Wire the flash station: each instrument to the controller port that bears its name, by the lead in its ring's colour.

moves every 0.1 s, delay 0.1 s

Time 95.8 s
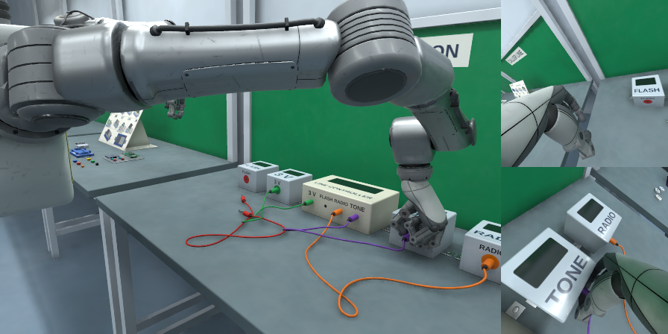C515 R585586423472588538560547435005t518537621i518568622m507549568r489547560e534493357 L442532523505600499484499401009t517467622i518431624m507453580r489457571e361465540

R478469487499496499500m500500506r500499506
R463471491498491498500i500501501m500500506r500499506
R453482509497484497500t500499500m500499506
R448495526495478495500t500499500m500500502r500498504e499485514
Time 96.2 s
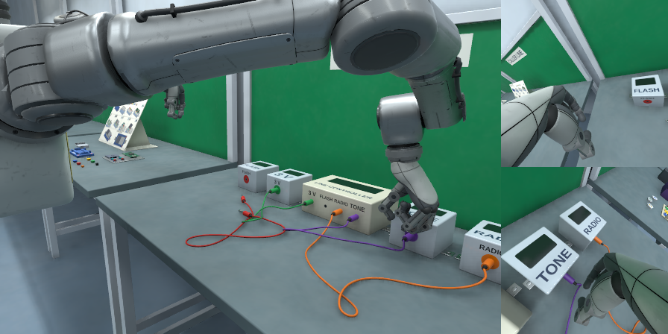C515 R575574418472590534566544439009t517534622i518569624m507548575r489545568e532484348 L442532523505600499484499401009t517467622i518431624m507453580r489457571e361465540

R446502538494473493500m500500502e501488528
R447503540495470492500m500500502e501490532
R447503539496468492500r500500501e500492533
R447502538497467491500e499492536
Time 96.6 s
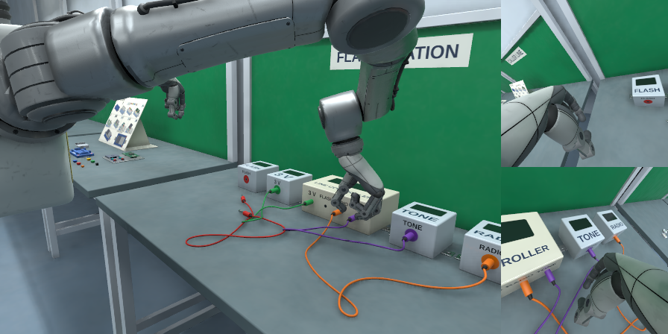C515 R553576433472595516589532468009t517533622i518569624m507547579r489543571e532478356 L442532523505600498484499401009t517467622i518431624m507453580r489457571e361465540

R447503537499467490500m500500501
R447503538500467489500
R448504538501468490500
R448504538502469491500
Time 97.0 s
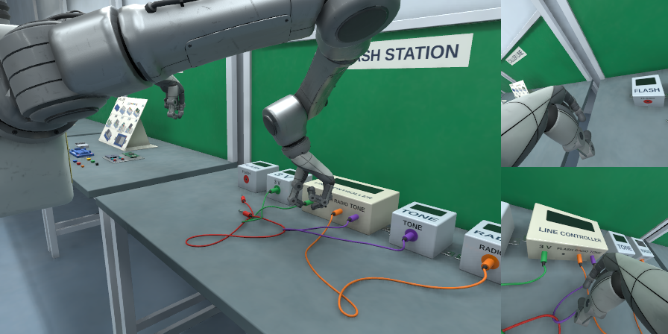C515 R531577448482598503598517514009t517533622i518569624m507547580r489543571e531475370 L442532523505600499484499401009t517467622i518431624m507453580r489457571e361465540

R448504537503471491500
R450503535504473492500e491502541
R457502530504479494500e492502534
R466502523504485496500e492504528
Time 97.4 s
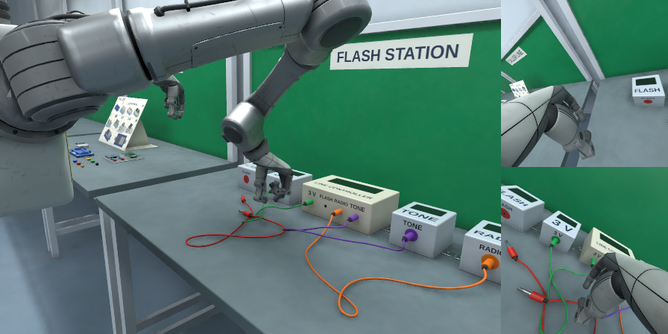C515 R511579464494600501585504553009t517533622i518569624m507547580r489543571e528475387 L442532523505600499484499401009t517467622i518431624m507453580r489457571e361465540

R477501515503490498500
R486500509501494499500
R493500504
R497500501501499500500
